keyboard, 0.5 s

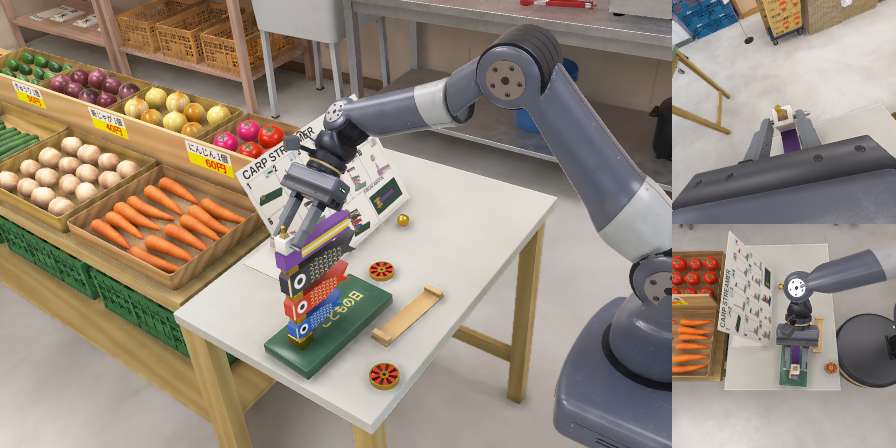R -145 673 905, -51 61 -60, -75 1 66, 35. Base. Camera 948, -6 59 81, 100 10 0

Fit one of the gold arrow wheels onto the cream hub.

> d10 r13 w13 z43
